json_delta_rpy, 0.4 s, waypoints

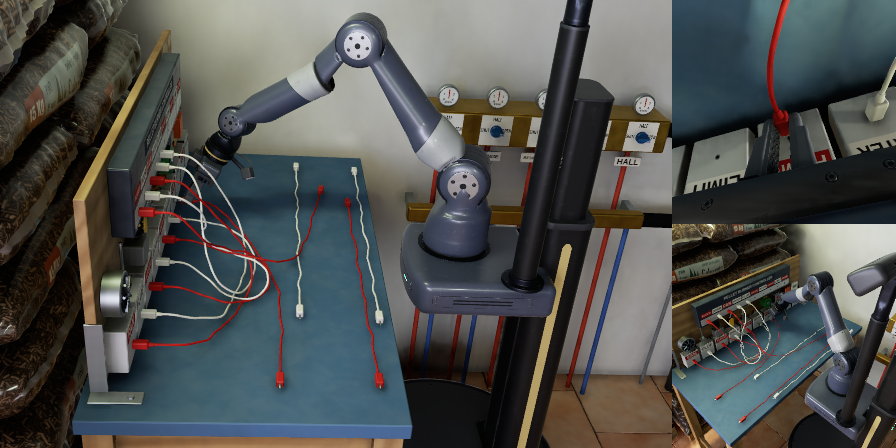R 670 -115 62, 50 1 -87, 0 100 0, 13. Base. Camera 448 1558 900, -7 -88 -47, -100 4 6

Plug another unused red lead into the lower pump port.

{"arm": {"position": {"x": 4.8, "y": -0.2, "z": 0.3}, "rotation": {"roll": -0.1, "pitch": -0.1, "yaw": 0.5}, "grip": 0.00}, "base": {"forward": 0.1, "left": 0.0, "turn_left": 0.0}}
